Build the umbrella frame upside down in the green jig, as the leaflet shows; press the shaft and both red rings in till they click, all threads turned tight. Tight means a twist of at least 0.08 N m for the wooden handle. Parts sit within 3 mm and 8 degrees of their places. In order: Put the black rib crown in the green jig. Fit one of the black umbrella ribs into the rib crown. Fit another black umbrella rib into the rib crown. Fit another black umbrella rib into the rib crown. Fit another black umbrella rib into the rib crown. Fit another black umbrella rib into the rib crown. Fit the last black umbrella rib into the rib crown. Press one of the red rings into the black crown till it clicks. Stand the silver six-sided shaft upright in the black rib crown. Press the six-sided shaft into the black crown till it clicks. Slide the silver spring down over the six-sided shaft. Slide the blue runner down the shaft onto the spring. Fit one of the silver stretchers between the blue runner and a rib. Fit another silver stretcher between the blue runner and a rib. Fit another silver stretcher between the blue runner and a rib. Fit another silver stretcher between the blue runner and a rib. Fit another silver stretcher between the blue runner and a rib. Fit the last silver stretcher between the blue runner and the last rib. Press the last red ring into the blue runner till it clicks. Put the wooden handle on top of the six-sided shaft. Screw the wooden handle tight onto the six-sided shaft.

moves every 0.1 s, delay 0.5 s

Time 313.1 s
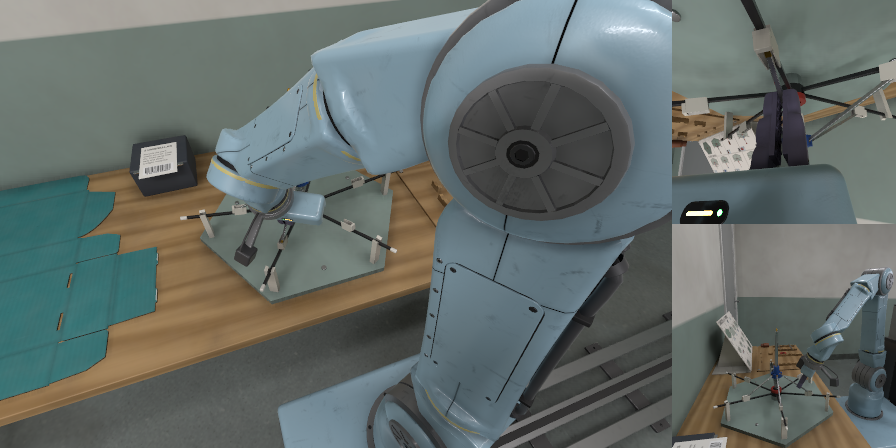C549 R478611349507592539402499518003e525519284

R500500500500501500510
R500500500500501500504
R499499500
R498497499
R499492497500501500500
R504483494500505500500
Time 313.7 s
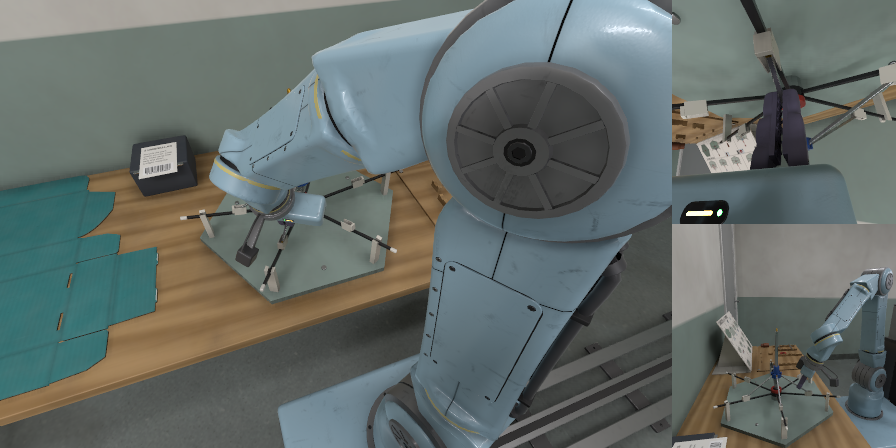C549 R478611349506592539402499517003e525519284

R515480496499512501500
R529486503498521501500
R538494509497527501500
R541499511497529501500
R541502512498530501500
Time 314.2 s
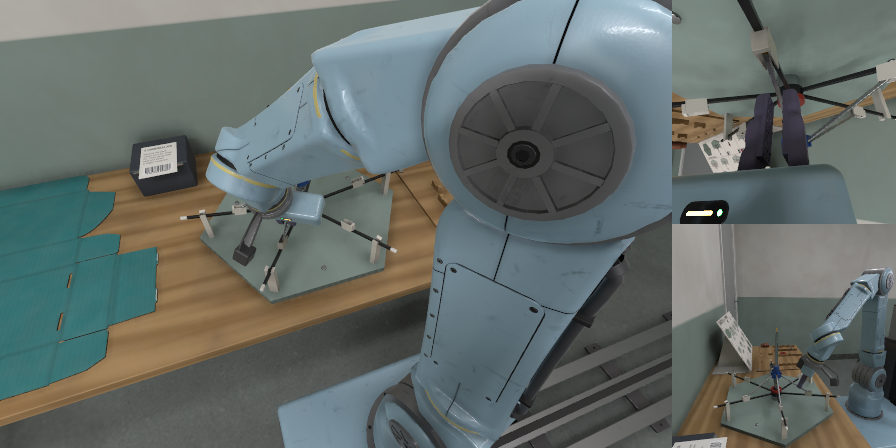C549 R477609348507592539402499519010e527518281

R541503512498530501500
R541503512498530502500
R540503512498529502500
R540503512498529502500
R540503512499530502500
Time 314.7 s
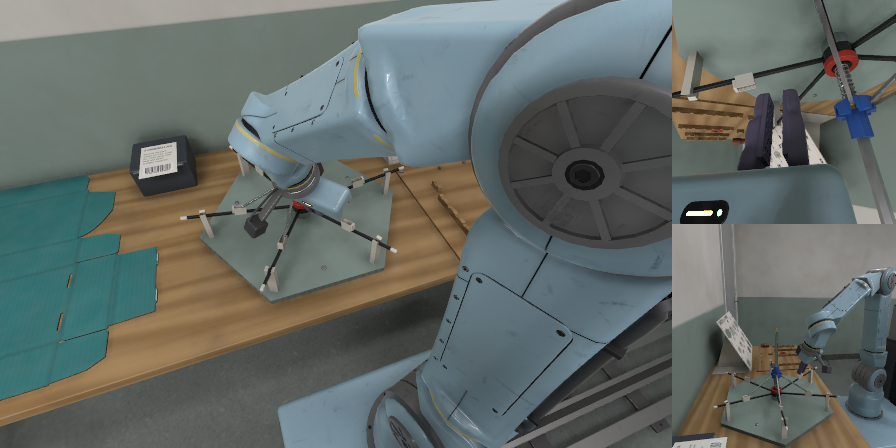C549 R495604351520594529419499559010e530518280

R540502512499530503500
R539503512499530503500
R539503512500529503500
R539503512500529502500
R540503512500530502500
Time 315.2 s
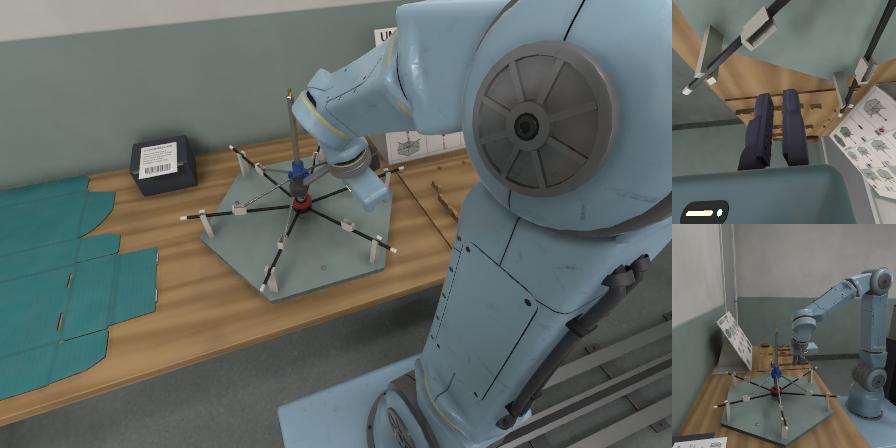C549 R517605357528595511463499593010e530518285

R538503513501530502500
R538503513502529503500
R539502513502529503500
R539502513502530502500
R538503513502530502500
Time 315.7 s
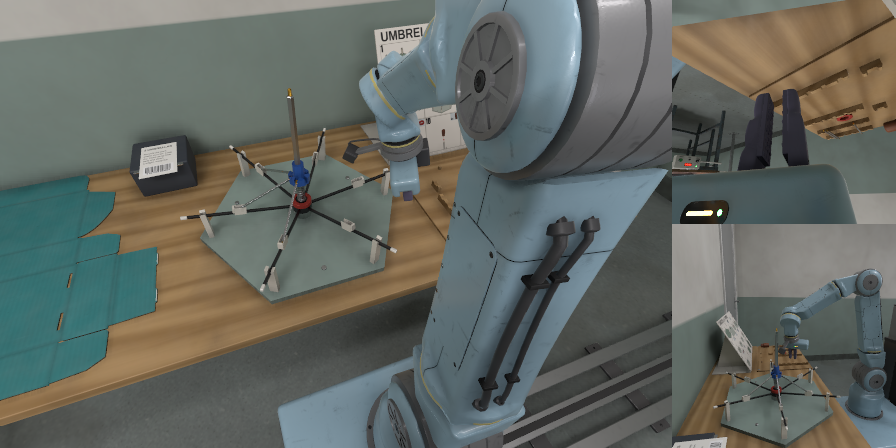C549 R538607364525597495519500598010e531520295

R538504513502529502500
R539503513502529502500
R539503514502530501500
R538503514503529501500
R538503514503529501500e517512522
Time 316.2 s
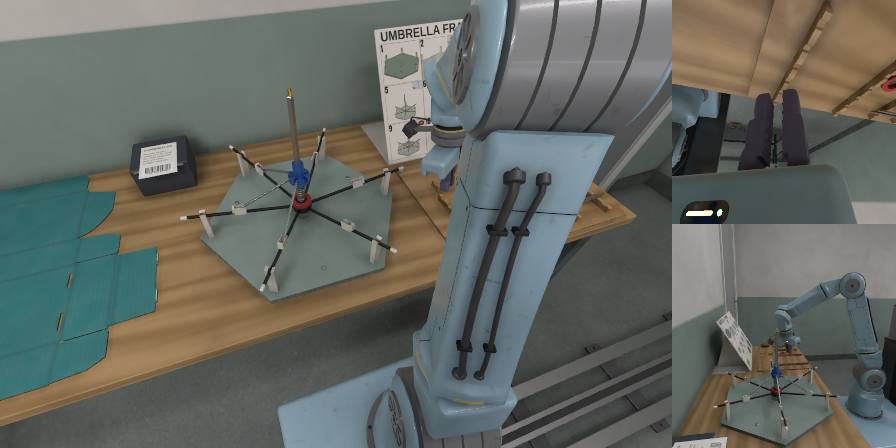C549 R559608371515598487568499573010e534523307

R539503513503529500500
R539503514503529500500
R538503514503529499500
R539503514503530499500
R538503514503529499500
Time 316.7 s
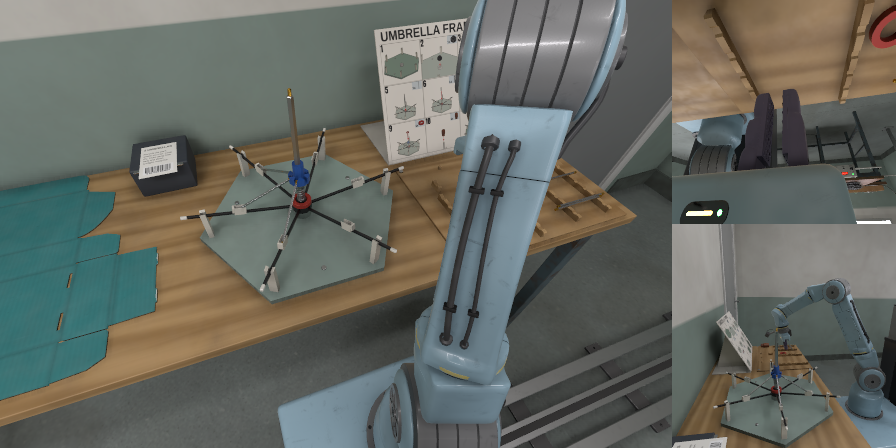C549 R579610379504599486597500526010e542529321

R539503514503529499500
R539504514503529498500
R540504514503530498500
R539504514503530498500
R539505514503529498500
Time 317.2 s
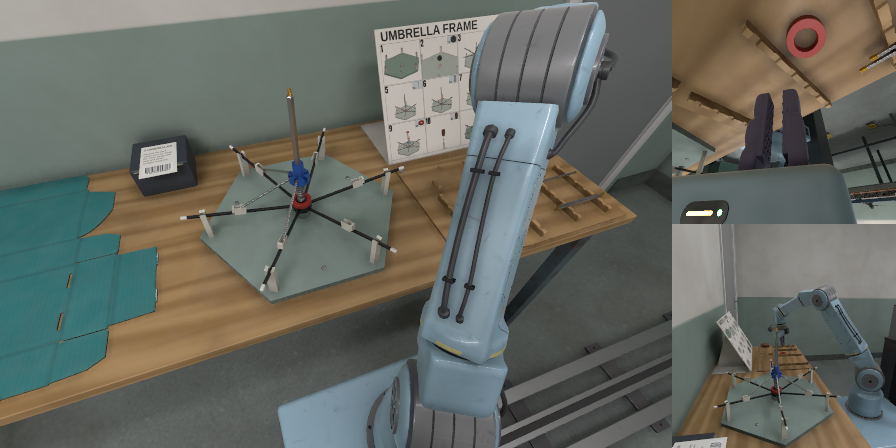C549 R601611387497600490595500470010e551538334

R539507515502529497500
R536510513501526497500
R527512509501519498500
R517510505501512499500
R507505503501505499500
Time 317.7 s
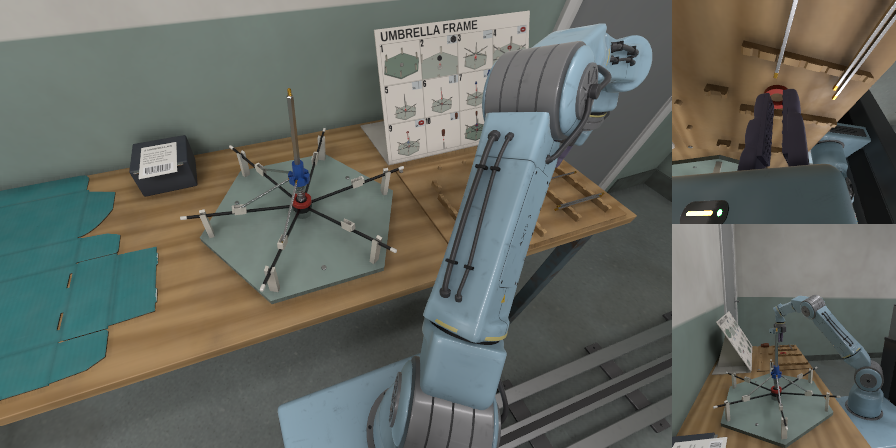C549 R622613395497600497565500424010e563552345

hold
hold
R494510498
R490520497e485499506
R492520498e487503508
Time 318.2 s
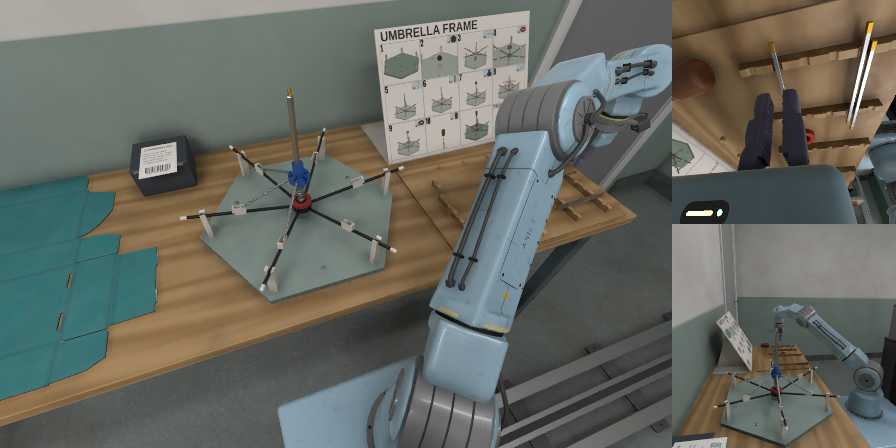C549 R636619400499600500533500406010e572563350

R497515499e493506507
R500508500e496506506
R499504502e497505505
hold
hold
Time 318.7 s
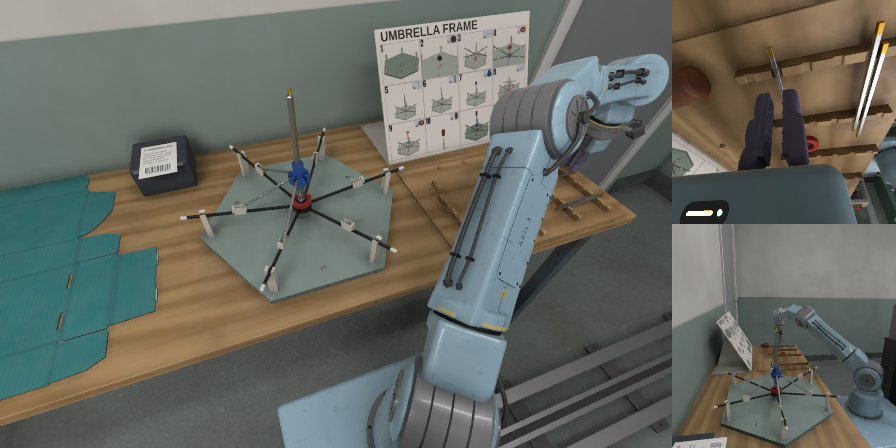C549 R634624399500600500533500406010e567563352

R500500500500500500490
hold
hold
hold
hold
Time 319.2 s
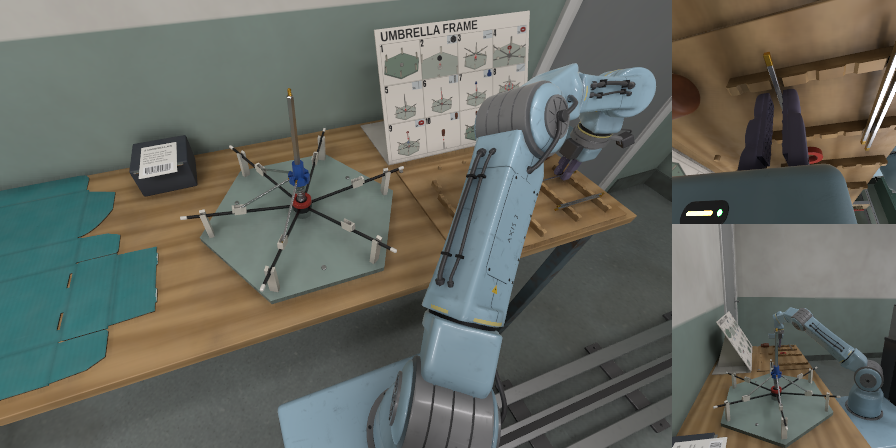C549 R633627399500600500533500406010e566565354

hold
hold
hold
R497488500
R490476500499498501500
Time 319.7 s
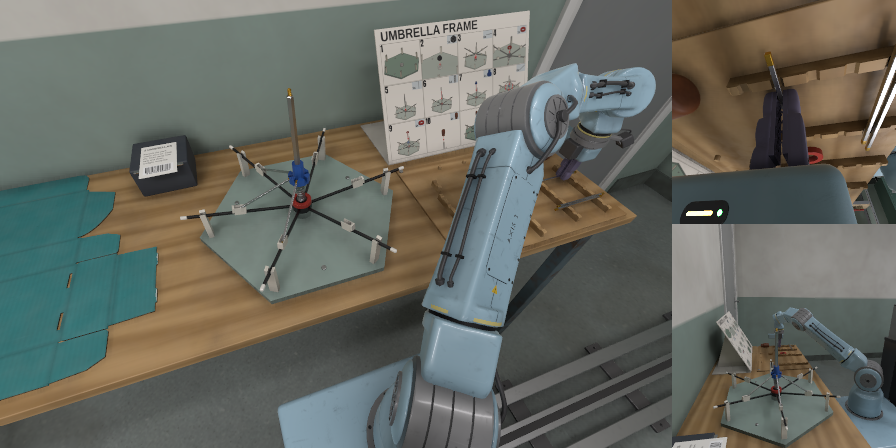C549 R633627399500600500533500406003e566565354

R473474499499494502500
R457480499498492504500
R447485499498490504500
R446491498498489505500
R444493498497489505500
R445494498497489505500
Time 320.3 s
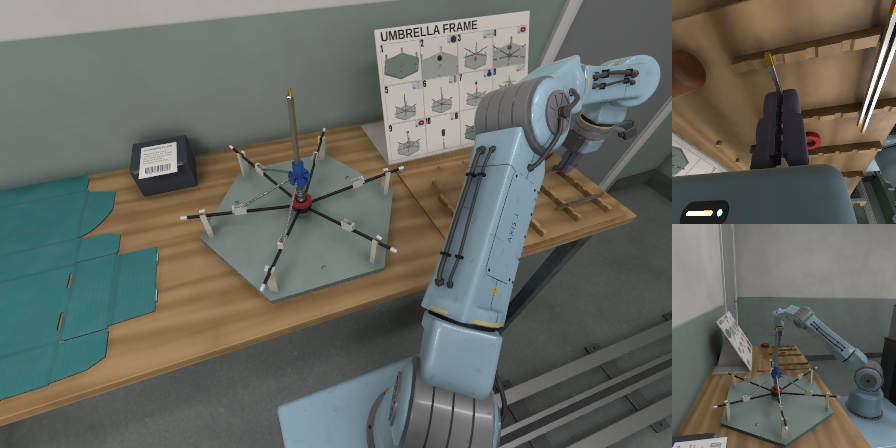C549 R628620399498600499537500407003e562560352

R445494499497489505500
R445494498497489504500
R445495499496489504500
R445494498496489504500
R447494498496489504500e480489487
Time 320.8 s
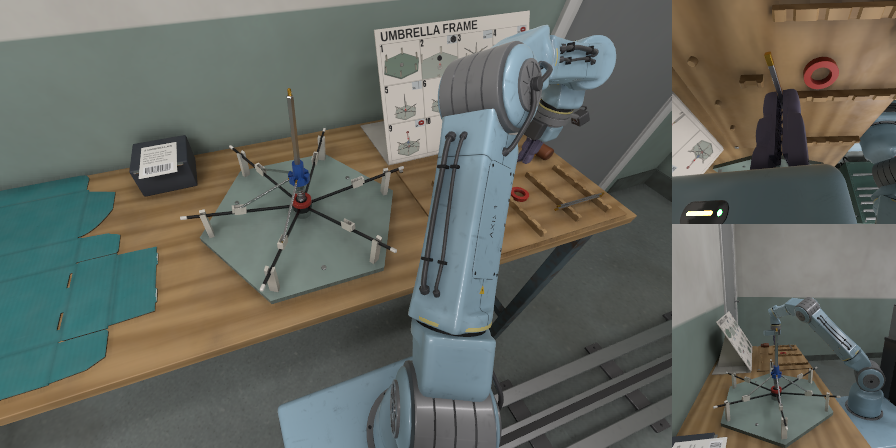C549 R599614398491599494555500416003e544548347

R446494498496489504500e482490487
R445495499496489504500
R445495498496489504500
R446494498496489503500
R447494498496489503500
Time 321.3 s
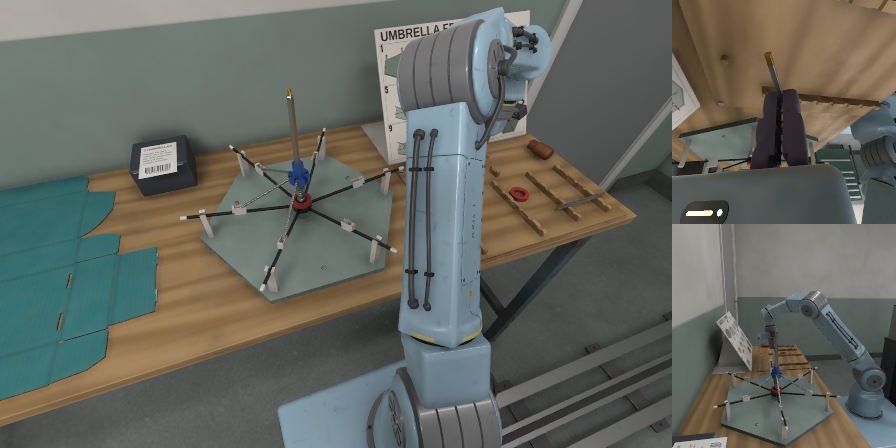C549 R569611397486598485571499430003e530541340

R446494498496489503500
R446494498495489503500
R446494498495489503500
R446495498495489502500
R446495498496489502500
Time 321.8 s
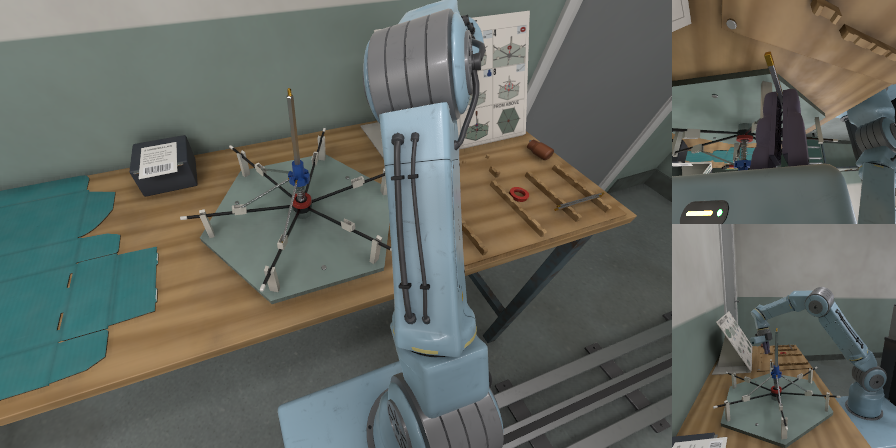C549 R540608395484595475584500446003e520538334

R447496499495489502500
R448498498495489502500
R450502498495490502500
R461506498497492501500
R474510499498495501500
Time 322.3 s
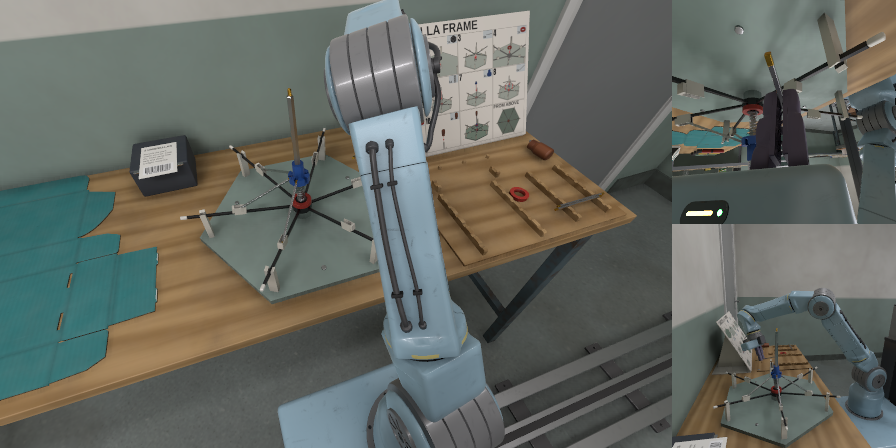C549 R507604394487592463594500467003e510540333

R487507499499498501500
hold
R501500500500500500500
hold
hold
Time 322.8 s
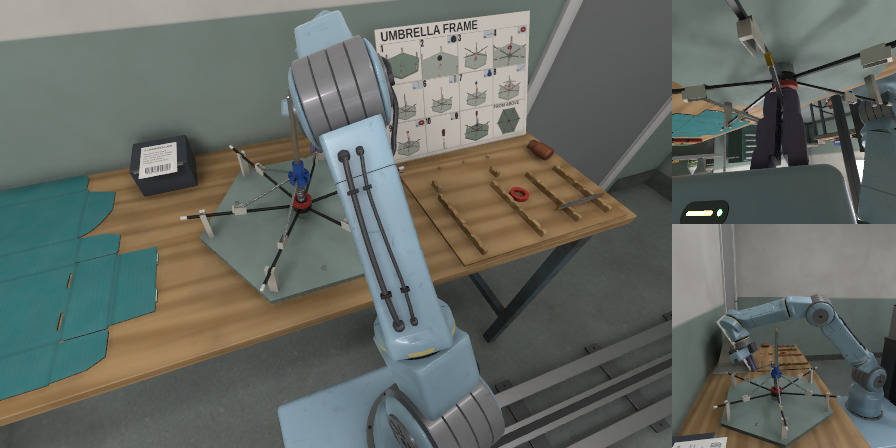C549 R487606393492589455598500481003e501546336

R500505499501499499500
R501509499502499498500
R500510500503499499500
R500509501504500499500
R500506501504501500500e501497496
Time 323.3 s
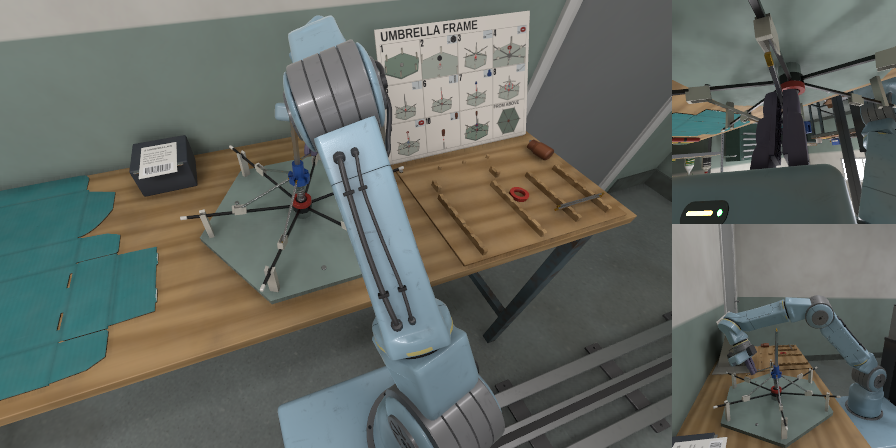C549 R487607393491589455598500481003e500546336

R501504501503501501500e503497498
hold
hold
hold
R500500500500500500510
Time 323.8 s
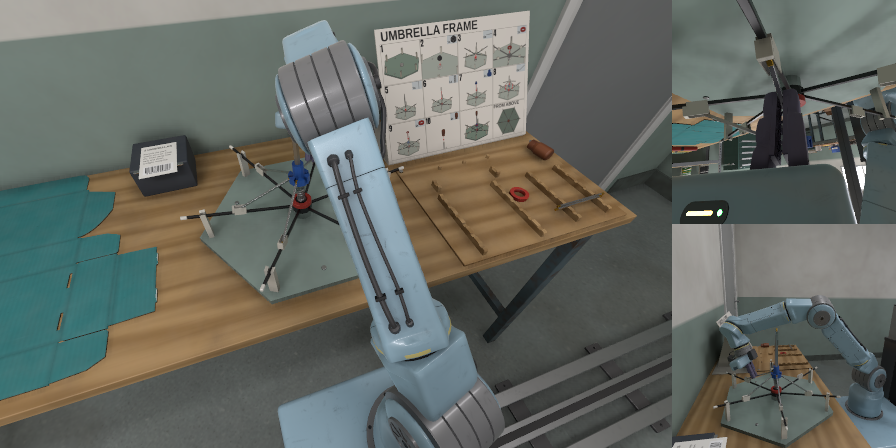C549 R487611393493591460598499482003e499545334

R500500500500500500504
R501499500
R502497501
R506490503500499500500
R511481506501497500500
